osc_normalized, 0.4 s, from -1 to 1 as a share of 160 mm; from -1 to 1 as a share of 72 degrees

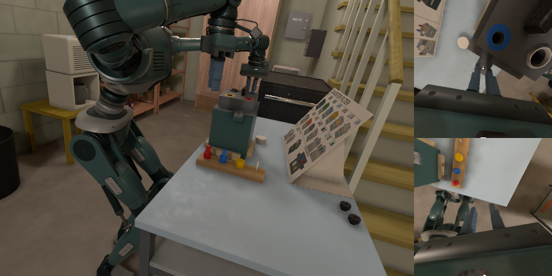R 335 -315 316, 0 0 -100, 26 -97 0, 28. L 496 113 221, 0 0 -100, -100 -6 0, 13. Base. Camera 333 -948 433, 0 92 -39, 99 5 13

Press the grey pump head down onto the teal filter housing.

[0.000, 0.000, 0.000, 0.000, 0.000, 0.000, 0.49, 0.001, -0.003, -0.051, 0.000, 0.000, 0.000, 0.77, 0.000, 0.000, 0.000]
